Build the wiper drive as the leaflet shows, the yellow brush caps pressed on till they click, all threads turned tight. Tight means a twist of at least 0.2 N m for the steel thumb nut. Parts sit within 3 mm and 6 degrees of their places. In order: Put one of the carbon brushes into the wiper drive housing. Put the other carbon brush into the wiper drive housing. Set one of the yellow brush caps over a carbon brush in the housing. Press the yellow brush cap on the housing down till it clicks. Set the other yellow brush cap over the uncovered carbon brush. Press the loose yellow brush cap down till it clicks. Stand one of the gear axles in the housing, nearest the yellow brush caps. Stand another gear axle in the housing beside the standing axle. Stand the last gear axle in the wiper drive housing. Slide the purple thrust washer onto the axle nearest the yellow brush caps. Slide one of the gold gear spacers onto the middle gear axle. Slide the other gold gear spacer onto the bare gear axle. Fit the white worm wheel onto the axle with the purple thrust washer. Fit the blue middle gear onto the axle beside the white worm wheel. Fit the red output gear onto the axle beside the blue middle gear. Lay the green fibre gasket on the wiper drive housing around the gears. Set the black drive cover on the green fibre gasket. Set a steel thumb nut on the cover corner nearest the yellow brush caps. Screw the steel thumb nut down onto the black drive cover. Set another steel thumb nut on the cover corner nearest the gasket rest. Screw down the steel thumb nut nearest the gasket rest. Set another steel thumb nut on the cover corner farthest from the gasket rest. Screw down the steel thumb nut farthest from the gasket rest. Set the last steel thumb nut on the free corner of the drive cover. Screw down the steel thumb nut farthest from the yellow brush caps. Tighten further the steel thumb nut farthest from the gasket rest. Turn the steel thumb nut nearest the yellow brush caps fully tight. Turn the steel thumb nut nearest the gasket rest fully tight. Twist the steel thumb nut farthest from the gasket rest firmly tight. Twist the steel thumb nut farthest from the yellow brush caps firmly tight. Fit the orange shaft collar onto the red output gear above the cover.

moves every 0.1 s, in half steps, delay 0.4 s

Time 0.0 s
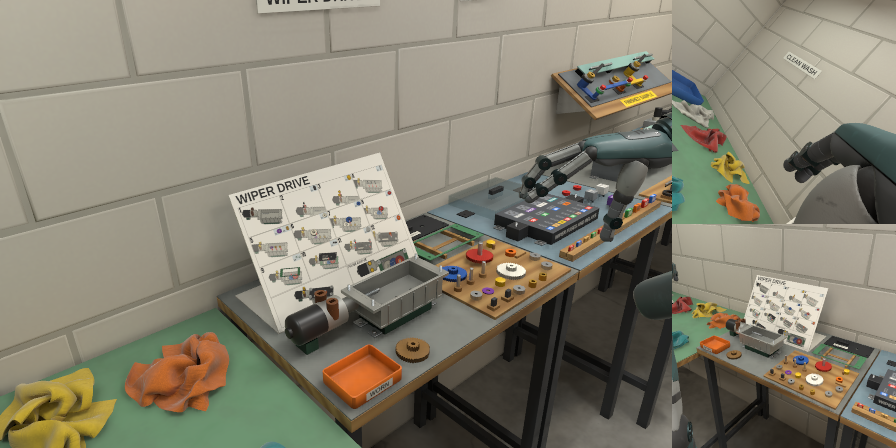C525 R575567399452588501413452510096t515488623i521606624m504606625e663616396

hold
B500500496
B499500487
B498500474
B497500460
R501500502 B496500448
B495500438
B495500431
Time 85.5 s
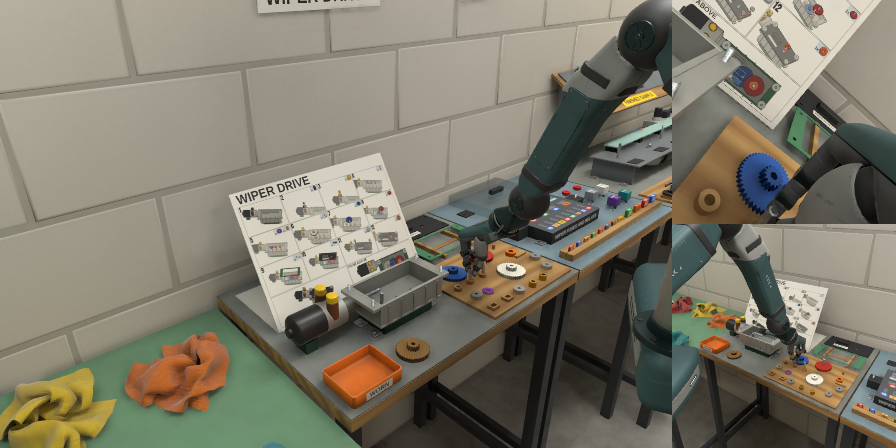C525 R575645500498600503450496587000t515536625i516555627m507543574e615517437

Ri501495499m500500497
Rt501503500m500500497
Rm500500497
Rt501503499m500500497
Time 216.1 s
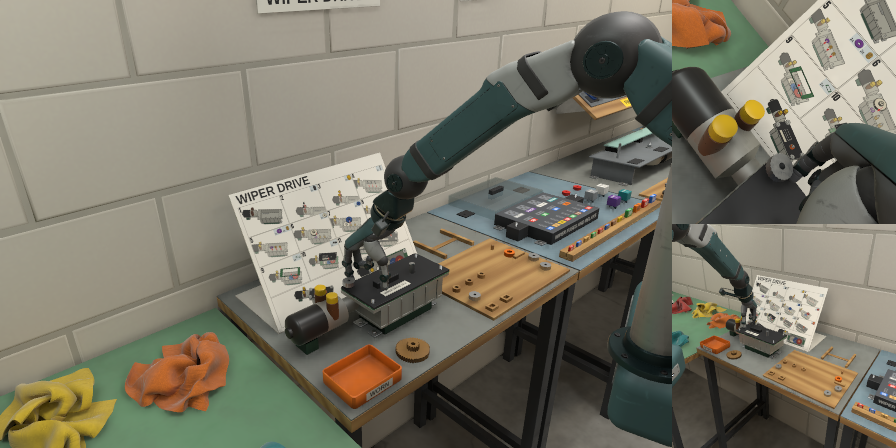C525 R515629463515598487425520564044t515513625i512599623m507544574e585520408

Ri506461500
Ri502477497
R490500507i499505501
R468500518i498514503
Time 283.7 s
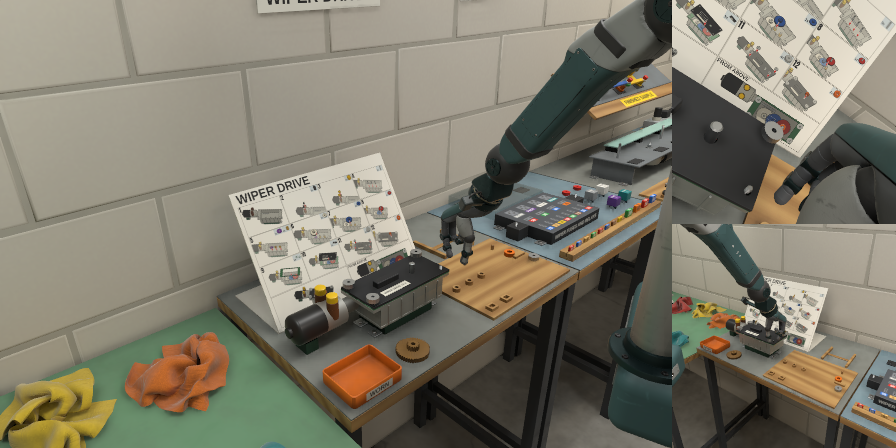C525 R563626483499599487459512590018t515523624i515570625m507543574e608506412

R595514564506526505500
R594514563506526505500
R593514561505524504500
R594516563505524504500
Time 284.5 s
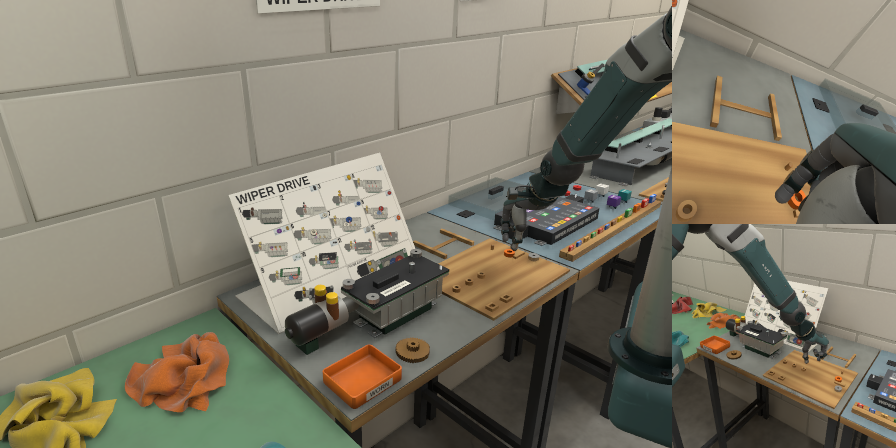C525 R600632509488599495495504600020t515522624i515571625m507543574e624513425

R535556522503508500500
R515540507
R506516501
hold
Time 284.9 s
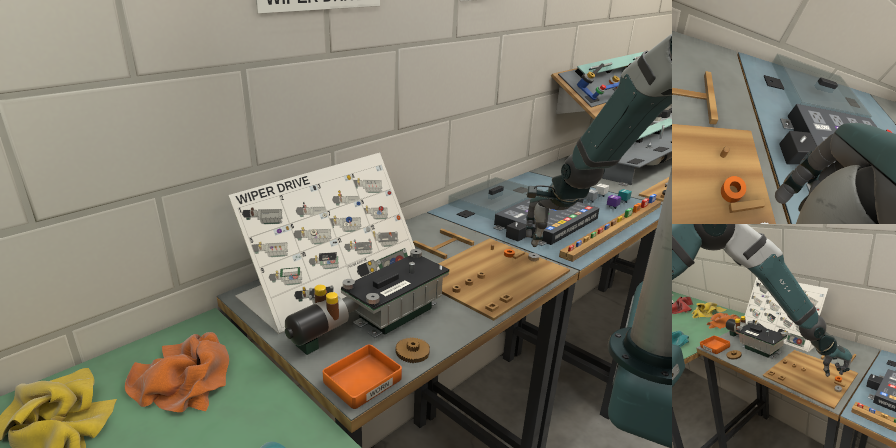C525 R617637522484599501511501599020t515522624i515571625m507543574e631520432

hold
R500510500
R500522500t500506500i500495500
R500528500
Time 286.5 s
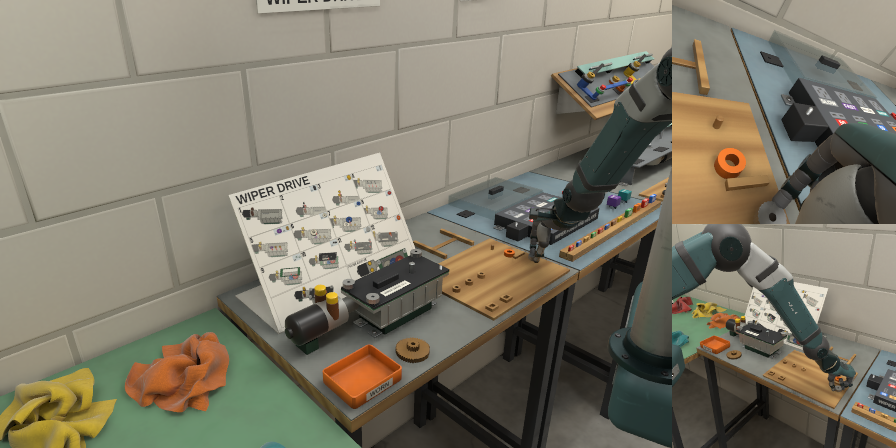C525 R620650523484599502513500599009t515529624i515564625m507543572e633530438

R408462443500482500500m500500497
R404468441500482500500
R404470441498480501500m500500497
R402470439498480501500
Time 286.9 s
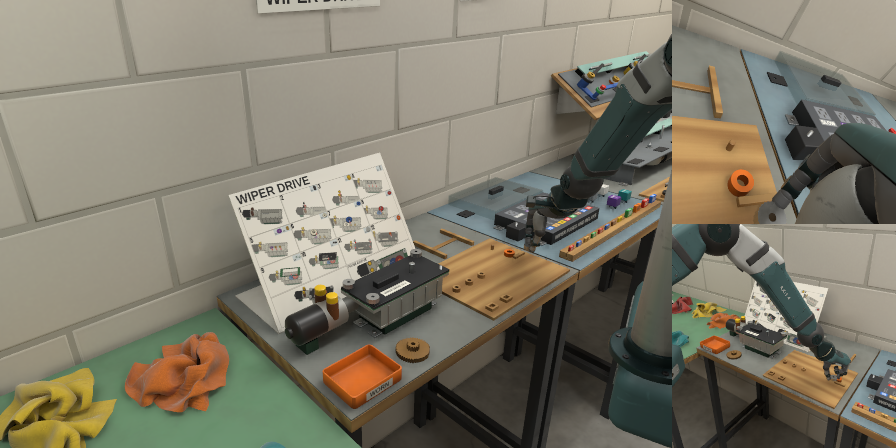C525 R613640519484599502508499600010t515529624i515564625m507544568e631523434

R401470441500480500500
R401470441500478500500m500501498
R401470441500478500500
R401472438498478501500
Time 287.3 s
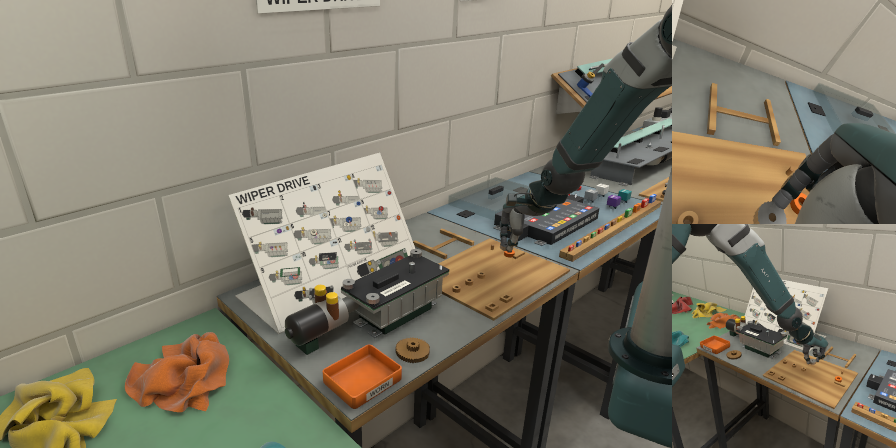C525 R594633507484599500494499600010t515529624i515564625m507544565e623514426

R400472439498478501500
R404478441498480501500
R421496451498482501500
R442516463500488500500
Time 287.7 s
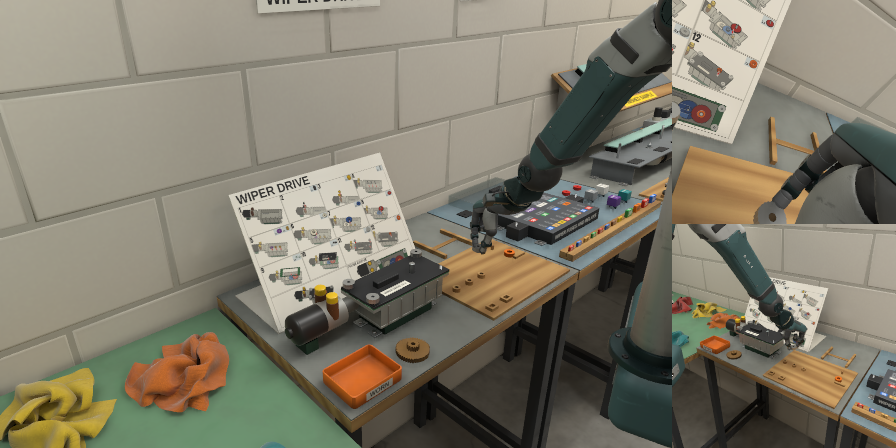C525 R574627495485599498479499598010t515529624i515564625m507545563e616508418

R468516479500494500500
hold
R496500498500500500500
hold
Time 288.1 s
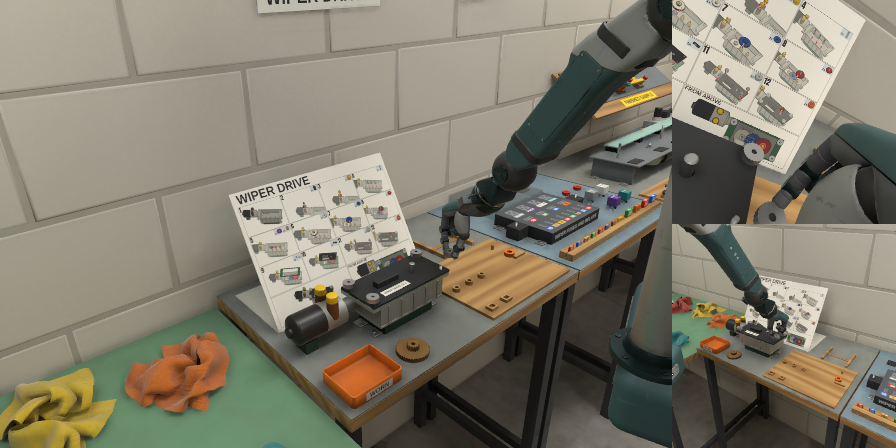C525 R558624485485599495467499594010t515529624i515564625m507545562e609506412

hold
R498500501497500500500
R500502503497502500500
R500506503
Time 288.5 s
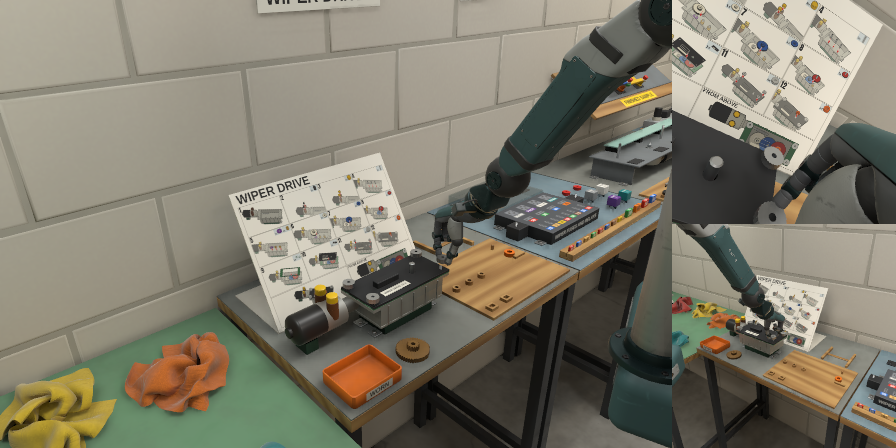C525 R554626482485599495464500593010t515529624i515564625m507545562e607507412

R500510503
R500510500
R500510500
R500510500
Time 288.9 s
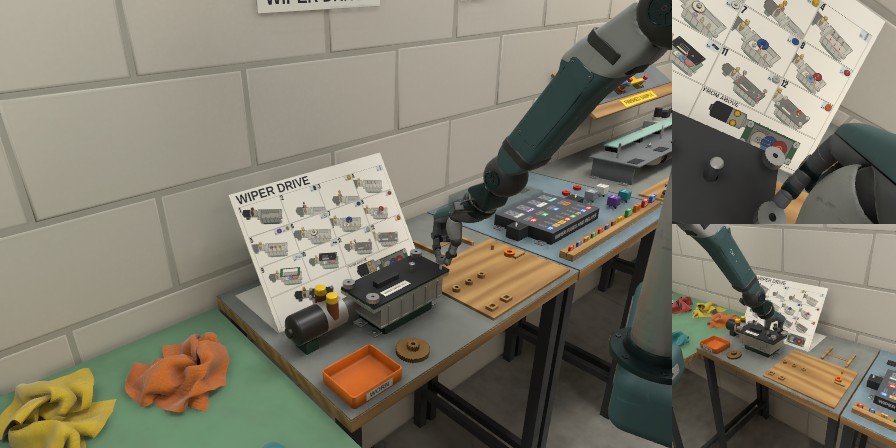C525 R554627482485599493465501593010t515529624i515564625m507545562e606508412

R500508500
R500506497
R500500500
hold
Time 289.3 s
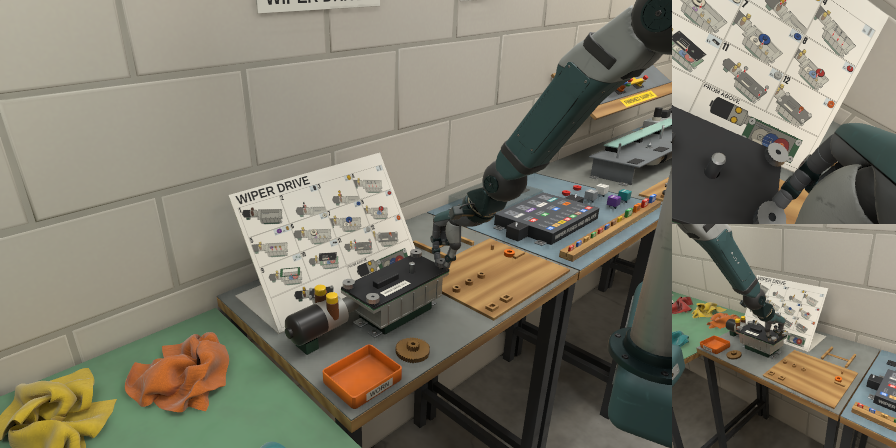C525 R554629483485599493465501594010t515530624i515564625m507545562e606509413

hold
hold
hold
hold
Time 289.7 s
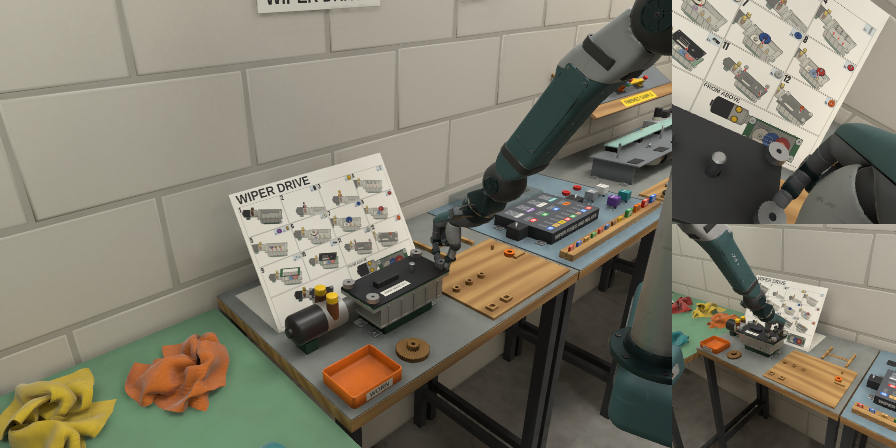C525 R554629483485599493465501594010t515530624i515564625m507545562e606509414

Rt500508498i501492498
R500500497t500501500i500499500
Rt500498500i500502500
Rt500496500i500503500
Rt500491500i500507500m500500502
R500500500t500485500i500516500m500499506
Rt500488500i500513500
Ri500507500m499500506
Rm499500506
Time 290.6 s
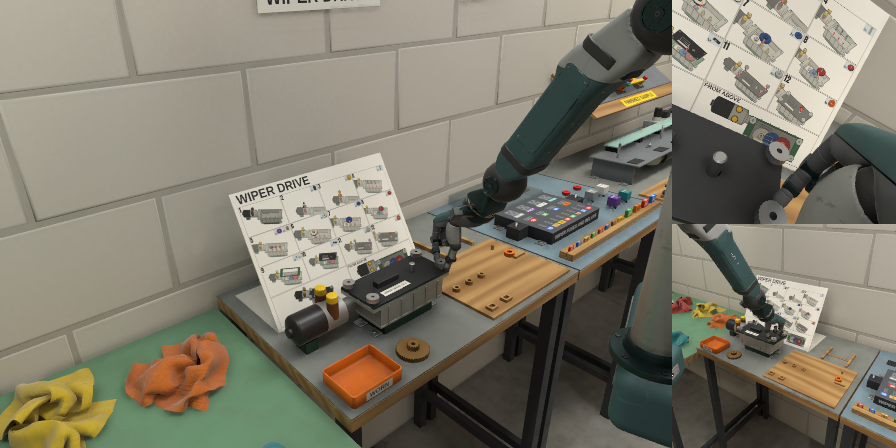C525 R554629482485599493465501594013t515528624i515567625m507545562e606509413

hold
R500498500498496497500m500500503
R497498500493488487500
R497496500492482481500m500500501
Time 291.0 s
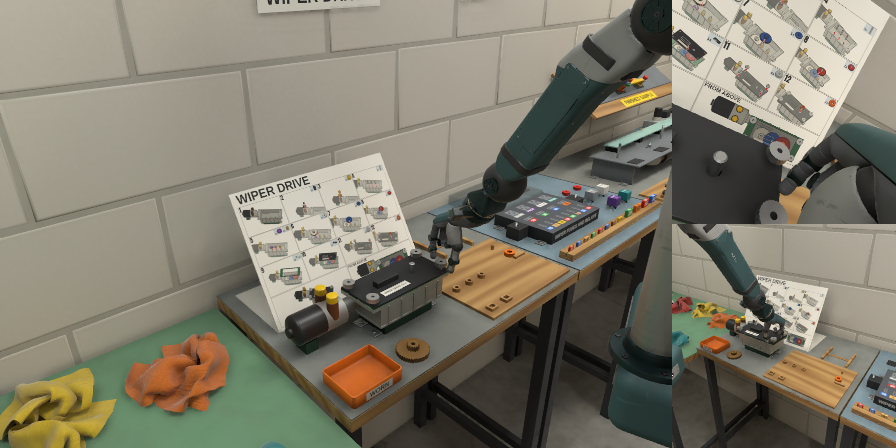C525 R554629482485599493465501594033t515514624i515581626m507544569e606509414

R497496500490478480500
R496496498489478478500
R496496498490476480500
R493498493493478483500
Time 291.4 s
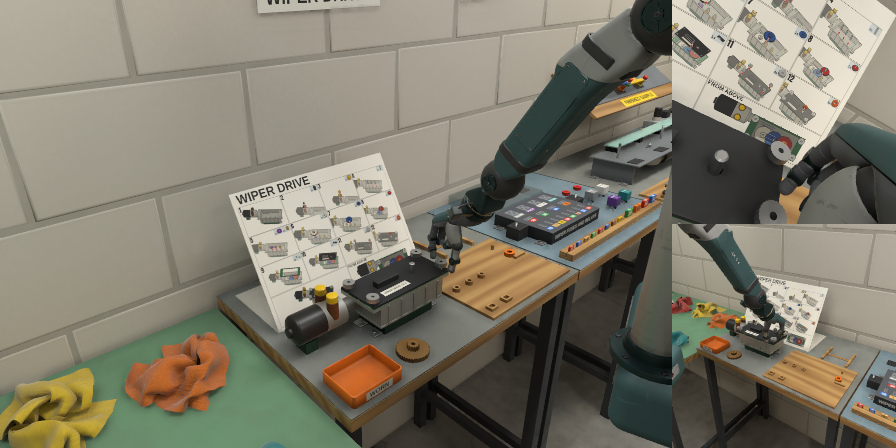C525 R554629482489599491462504592034t515513624i515581626m506544573e605509414

R488500477496484491500
R500502466
R541502468500502500500
R569500473500508500500
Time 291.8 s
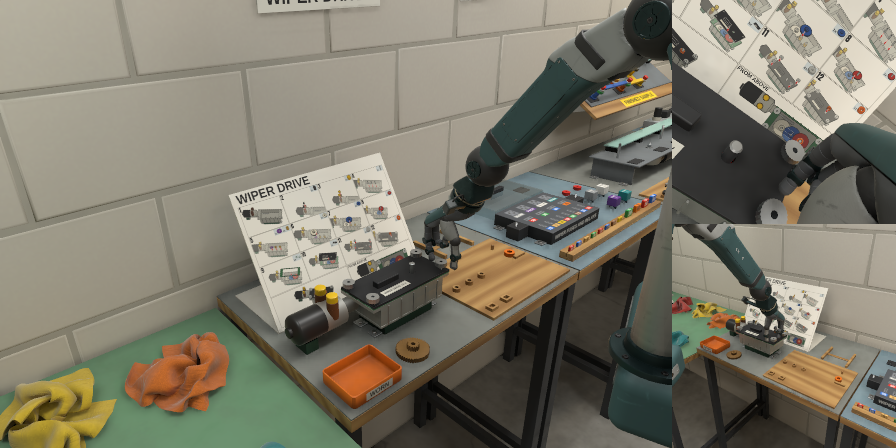C525 R554628482507599484449517584034t515513624i515581626m506544574e604511414

R562502470i499494500
R540504484497506500500i499480501
R512504523497506500500i503472502
R478500555i503481499
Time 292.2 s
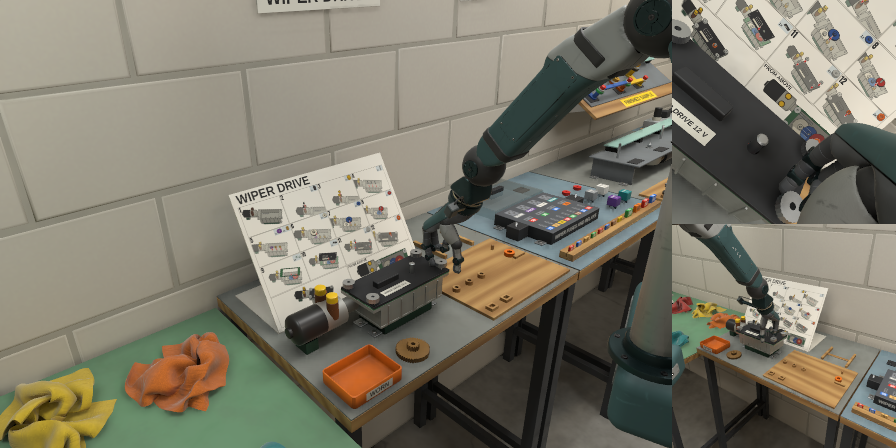C525 R555628477512598484444520581037t515513624i516586626m506544574e604509412

R450502551499496498500i501498500
R440500516500490500500i500505500
R454498477500490500500
R489498461i499504500
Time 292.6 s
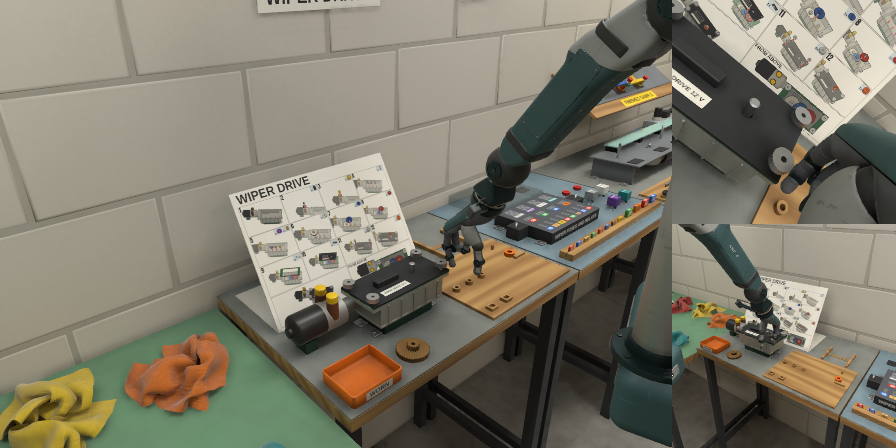C525 R563628476510598483448520583034t515513624i515579625m506544574e608507412

R540500464501502502500
R568500471501508502500
R562502470i499494500
R540504484496504498500i499480502
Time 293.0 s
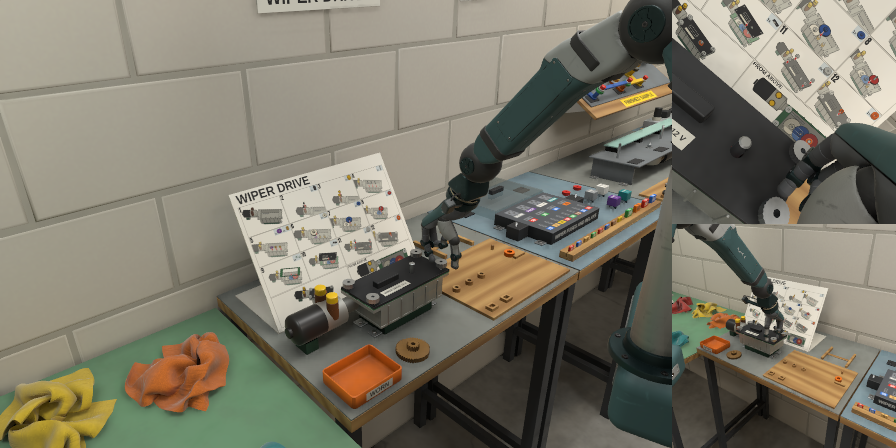C525 R553628480512598482445521581033t515513624i515578625m506544574e603512414

R514504522496504498500i503472503
R481500556i503482500
R450502551500496500500i501497500
R440500516500492500500i500505500
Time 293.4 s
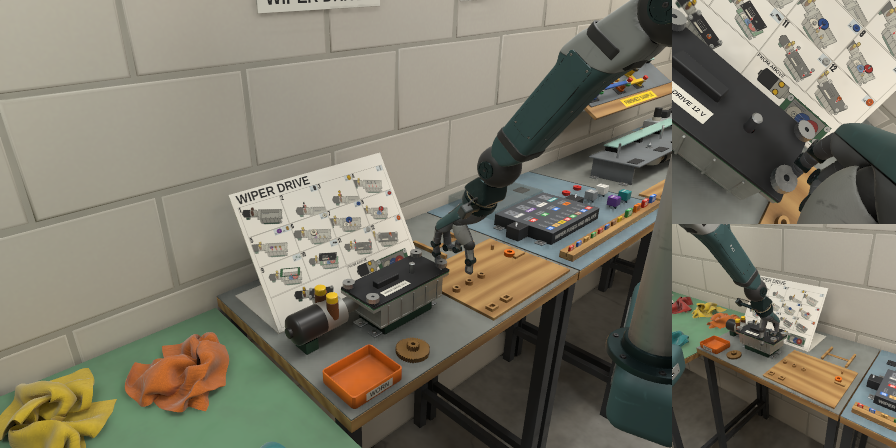C525 R561628475510598484447519582044t515513624i512601623m506544574e607506411

R452498478500490500500
R489498461i500504500
R540500464501502502500
R568500471501508502500
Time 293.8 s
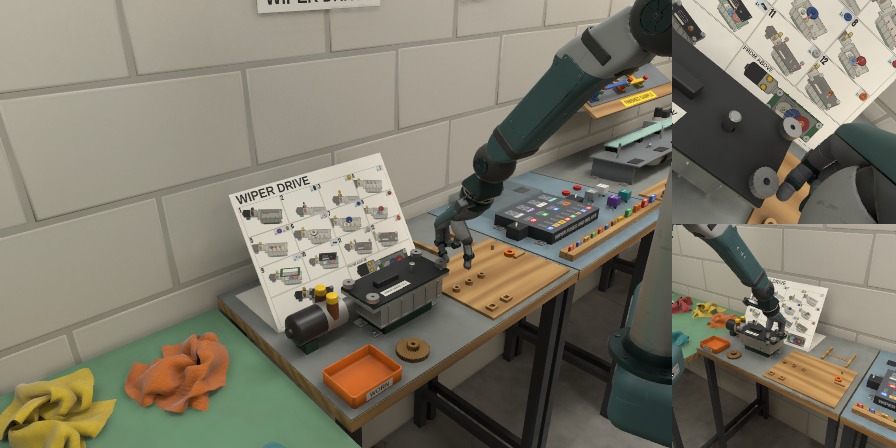C525 R560629481511598482448521583031t515513624i515573625m506543574e605510415

R561502471
R542504482496504498500i498480501
R516504523496506498500i501470502
R481500553i503477500
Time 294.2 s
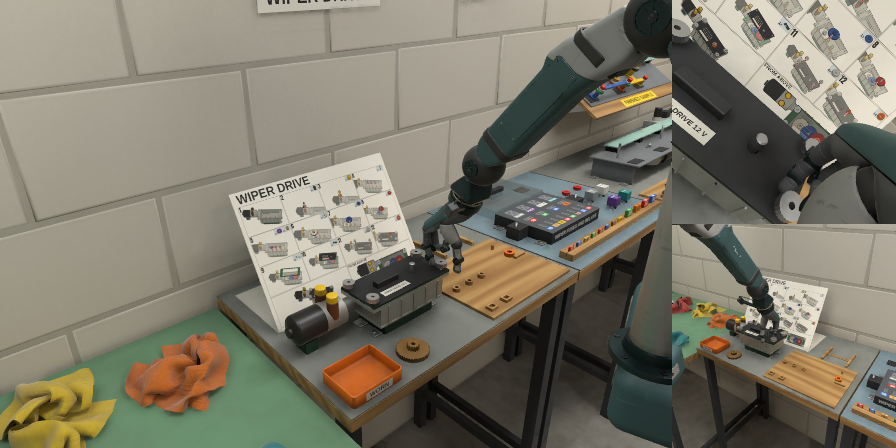C525 R555628477511598483445520581037t515513624i517586626m506544574e604509412

R449502549499496498500i501496500
R440502516500490500500i500505500
R455498478500490500500i500507501
R489498461501494502500
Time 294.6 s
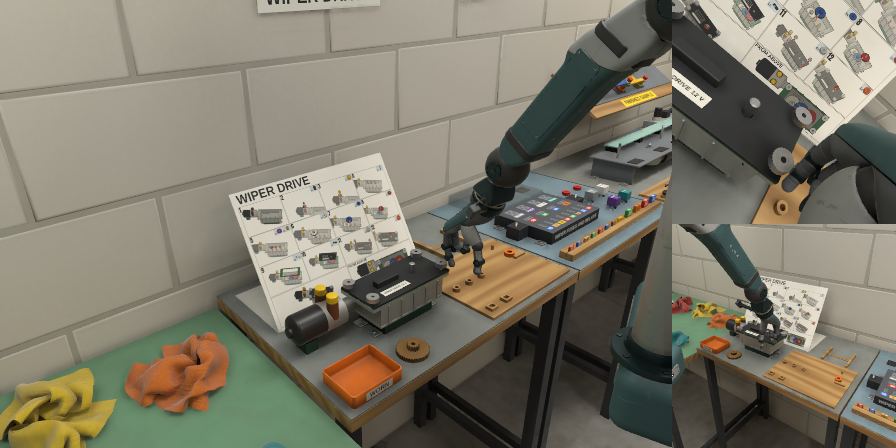C525 R563628476510598483448520583034t515513624i515580625m506544574e608507412

R540500464501502502500i500502500
R568500471500508500500
R562500470
R542504482497504500500i498480501
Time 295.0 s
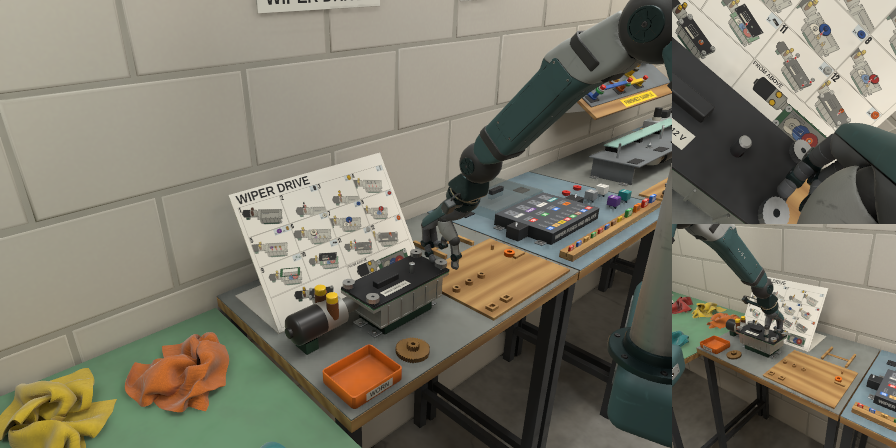C525 R553628480512598482445521581033t515513624i515578625m506544574e603512414

R516504523497506500500i501470502
R480500554i503478500
R450502551499496498500i501496500
R443500524500492500500i500505501
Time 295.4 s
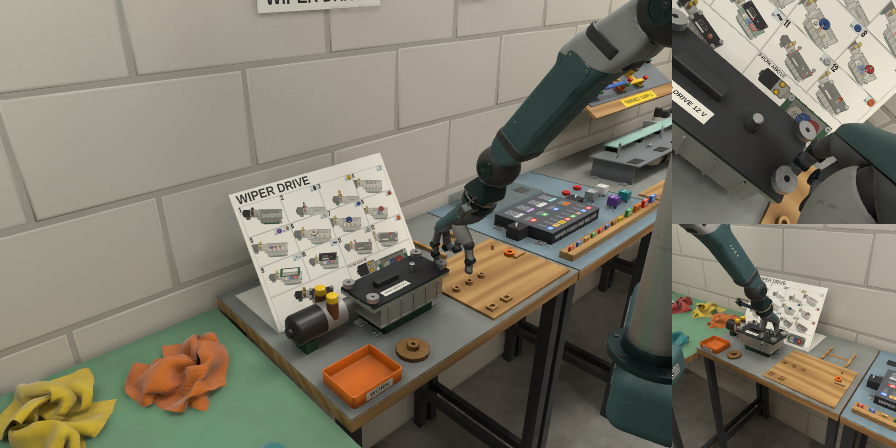C525 R561628475511598484446520582045t515513624i514603622m506544574e607506411

R464498504500494500500i500507501
R487498499
Ri500502500
hold
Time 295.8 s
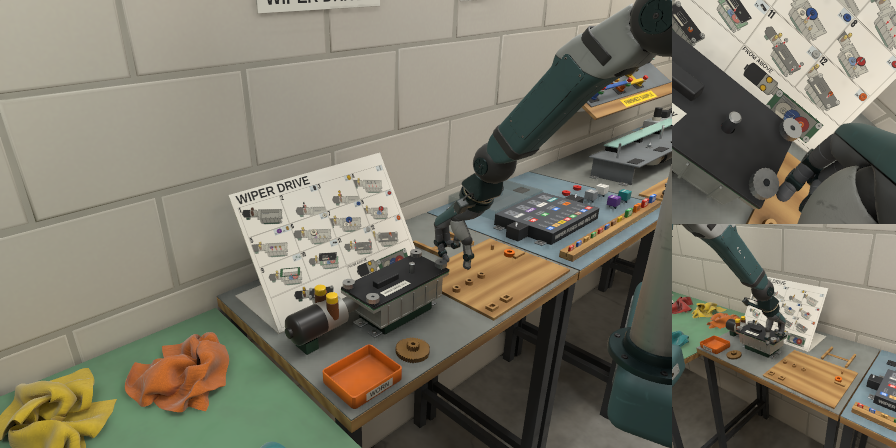C525 R558629482511598482448521583030t515513624i515573625m506543574e605511415

R497498492501498502500
R491500474501496502500
R502500462501496502500
R540500464500502500500
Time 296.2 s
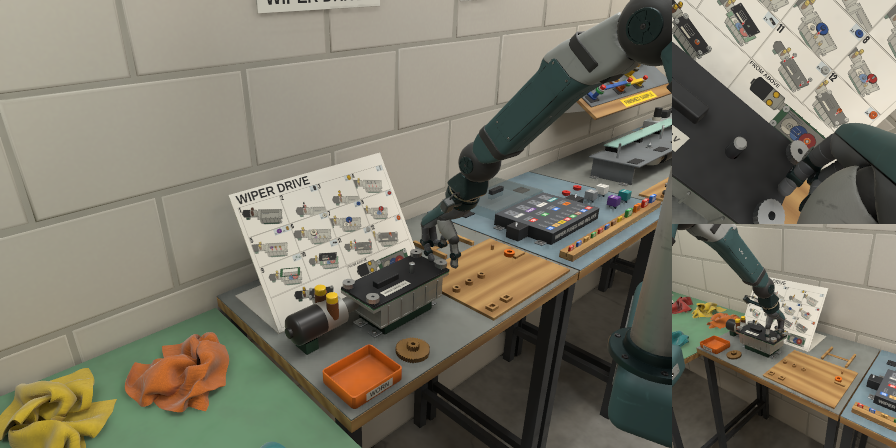C525 R554629483512598482446521581034t515513624i515580626m506544574e603512415

R566500472500508500500
R561502471
R543504484497504500500i498480501
R515504524496504498500i502472502
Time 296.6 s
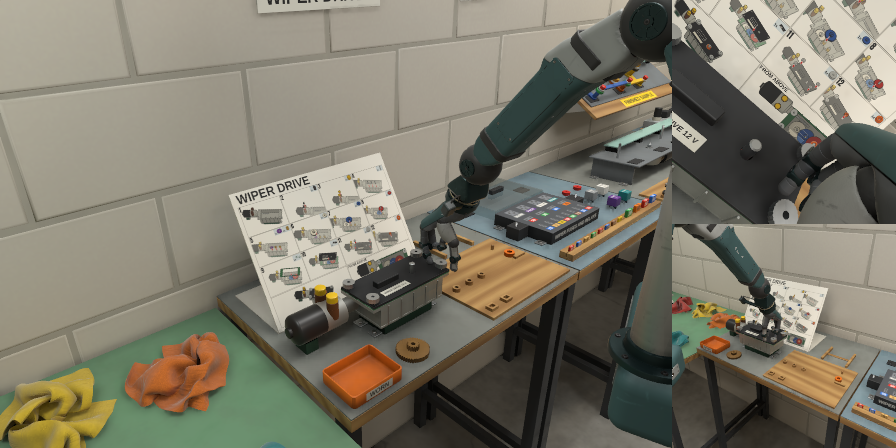C525 R553629478511598483444520580034t515513624i515580625m506544574e603510413

R481500556499504498500i503481500
R450502551499496498500i501498500
R440500516500490500500i500505500
R452498478501490502500
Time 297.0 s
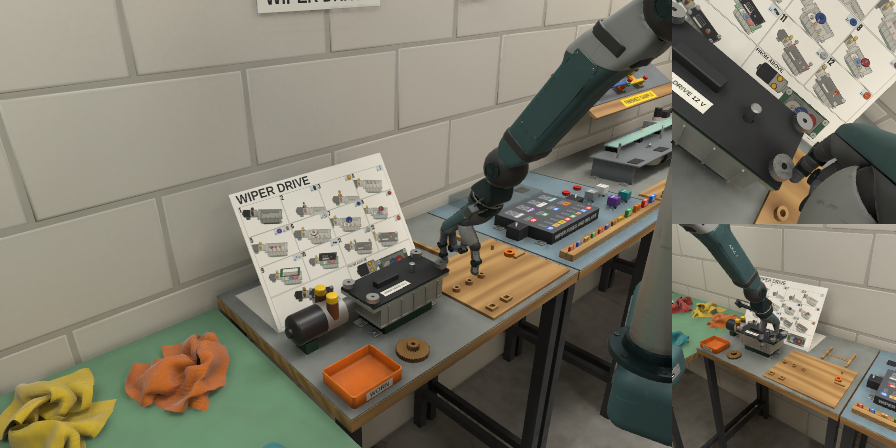C525 R563628474510598483447519583039t515513624i513589625m506544574e608506411

R489498461i500504500
R540500464500502500500
R568500471500508500500
R559502470
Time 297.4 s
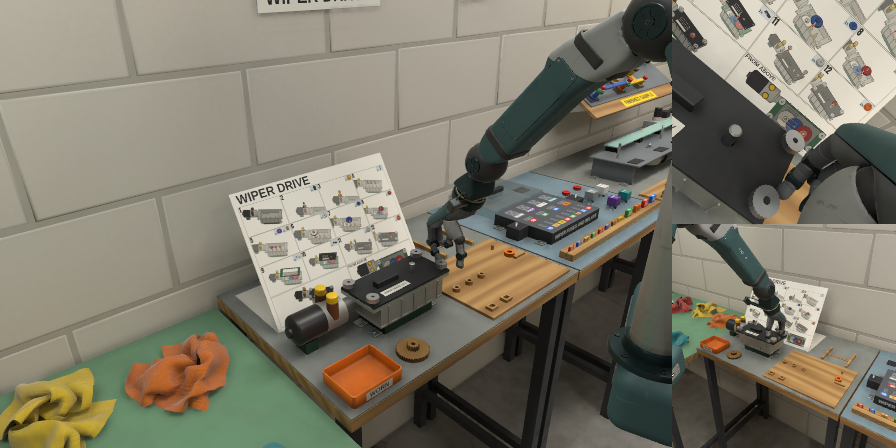C525 R557629483511598483447521582031t515513624i515575625m506544574e604512415

R539504482497504500500i498480501
R514504522496504498500i502473502
R481500556i503482500
R450502551500496500500i501499500
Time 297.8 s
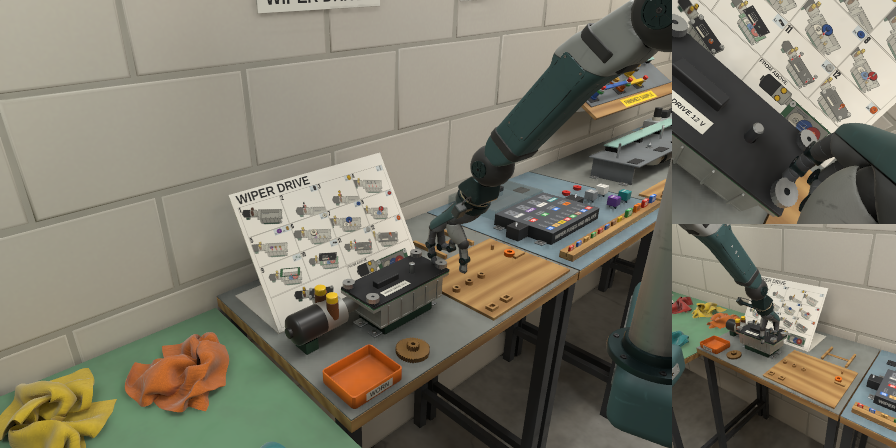C525 R558628476511598484446519582042t515513624i517597624m506544574e606507412

R440500516500492500500i500505500
R452498478500490500500
R489498461i500504500
R540500464501502502500
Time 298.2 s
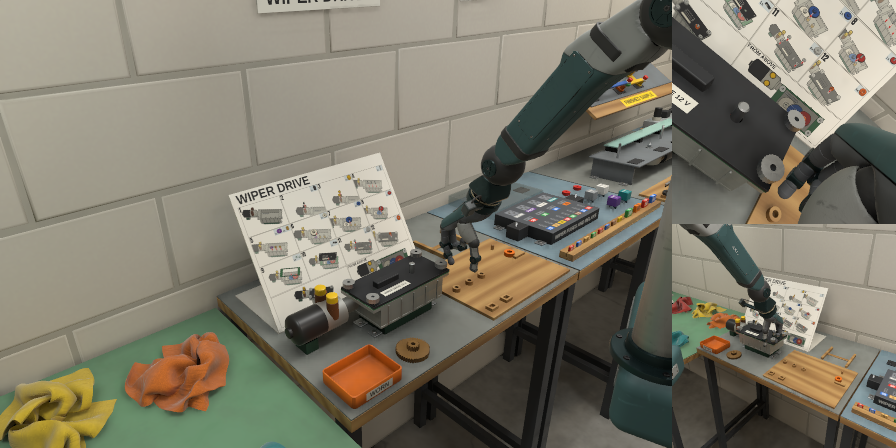C525 R561628480511598482449521583031t515513624i515575625m506543574e607509414

R568500471501508502500
R559502470i498493500
R540504484497504500500i498480502
R514504522496504498500i502473502
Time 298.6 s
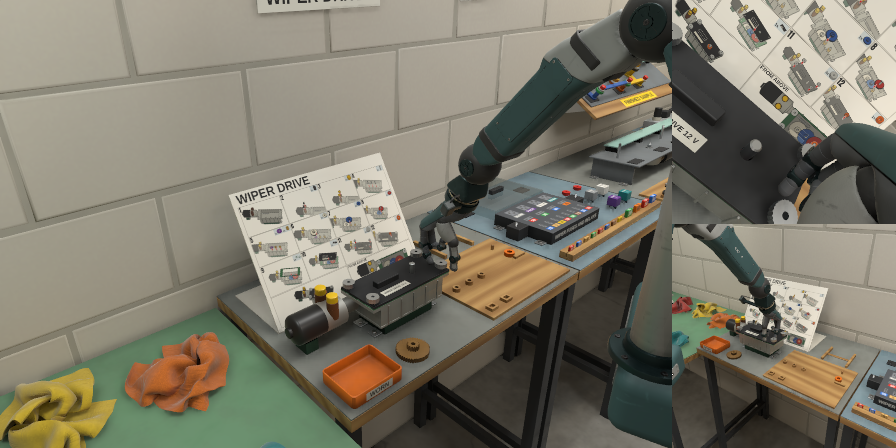C525 R553628478512598483444521580033t515513624i515579625m506544574e603511413

R481500556i503484500
R450502551499496498500i501499500
R440500516500492500500i500505500
R452498478501490502500
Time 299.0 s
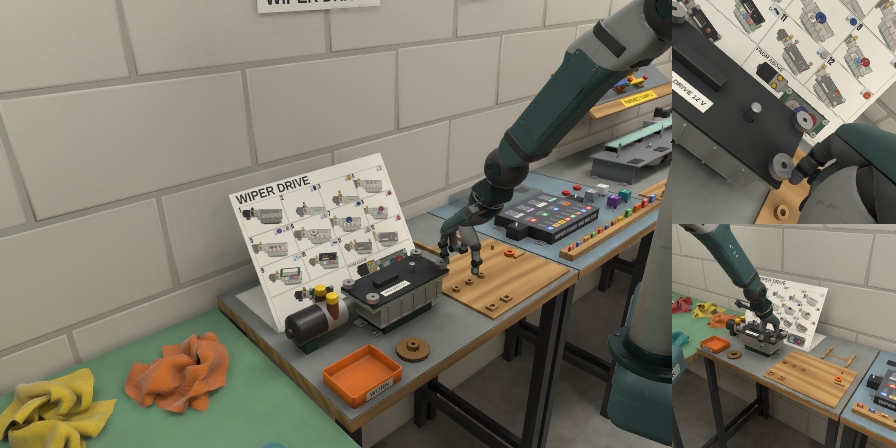C525 R563628474510598484447519583038t515513624i513588625m506544574e608506411

R489498461i500503500
R540500464501502502500
R568500471500508500500
R561502471
